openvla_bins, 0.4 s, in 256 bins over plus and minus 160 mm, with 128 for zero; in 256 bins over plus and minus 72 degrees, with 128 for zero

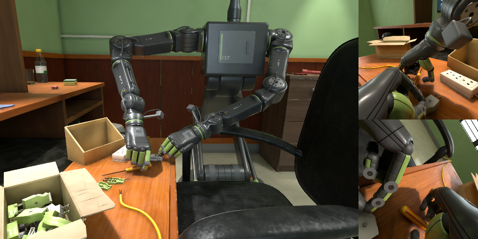R -133 161 735, -17 97 17, 47 23 -85, 25, tips 17 19 106, 17 74 108, 6 44 74, -10 40 66, -21 39 59. L -63 123 803, -68 67 29, 47 11 87, 0, tips 18 -38 120, 19 -48 123, 6 -45 63, -10 -43 56, -22 -42 51. Camera 342, 1 -97 -24

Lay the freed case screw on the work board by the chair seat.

137 106 138 127 155 130 28 128 135 128 128 126 128 128 128 129 128 127 128 128 128 128 128 128 128 128 128 128 15 127 138 131 126 118 132 128 127 129 128 128 129 128 129 129
